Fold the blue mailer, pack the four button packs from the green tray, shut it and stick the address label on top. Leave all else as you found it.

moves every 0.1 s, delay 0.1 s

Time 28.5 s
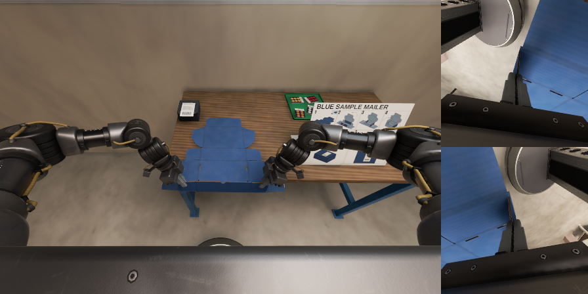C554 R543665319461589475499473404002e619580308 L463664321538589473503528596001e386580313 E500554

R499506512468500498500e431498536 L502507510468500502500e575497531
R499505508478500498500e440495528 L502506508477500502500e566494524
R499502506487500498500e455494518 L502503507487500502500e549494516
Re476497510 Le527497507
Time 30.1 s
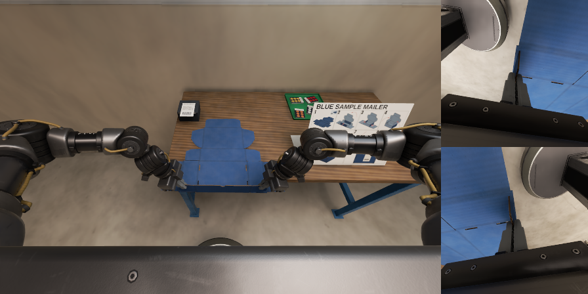C554 R543663318464593497512501401002e624576307 L463663319535594495516499599001e382577312 E500554

R493500512503462500500 L508500512503538500500
R492499511502462499500e467488526 L509500511502538501500
R490499510501462498500e460485529 L511500510501538501500
R489499510501462498500 L512500508500538502500
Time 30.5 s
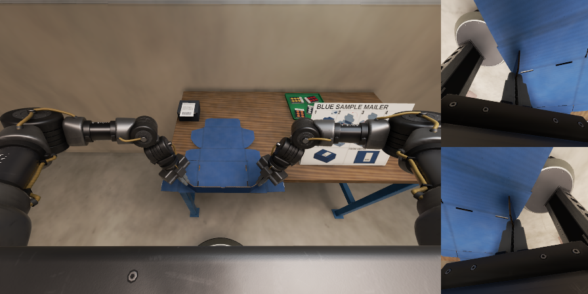C554 R541663322471594482565505424002e610571317 L465663323527594481567495574001e395572321 E500554

R488499509500462498500 L513500508500537502500
R487499507500462498500 L513500507500538502500
R486500505501463498500 L514501505500538502500e552486517
R486500503501462498500 L514501503500538502500
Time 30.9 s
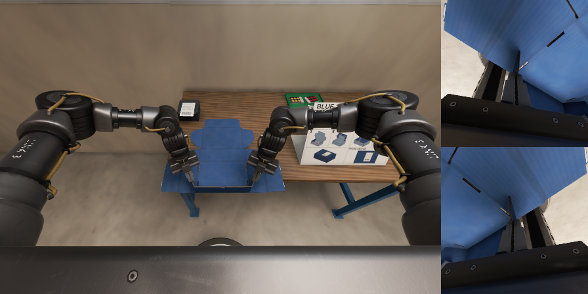C554 R536663325487595470594502466002e592566326 L470663326511595471595498531001e415566328 E500554

R486500502501464498500 L514500500500536502500
R487500500501466498500 L513500499500534502500
R489500500501471498500 L510501498500529502500
R492500499501480499500 L507501498500520501500
